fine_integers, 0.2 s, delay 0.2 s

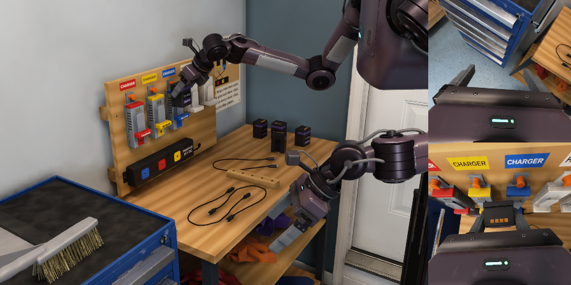R 661 -325 342, 60 -28 -75, -42 -91 0, 56. L 365 307 222, 65 -1 -76, 1 -100 1, 110. Base. Camera 406 1062 719, 10 -92 -37, -100 -9 -3
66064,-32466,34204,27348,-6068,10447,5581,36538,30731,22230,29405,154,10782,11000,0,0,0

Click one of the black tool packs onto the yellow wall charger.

69606,-28712,36260,26770,-7096,10447,4580,36516,30756,22251,29397,154,10778,11000,6,6,2
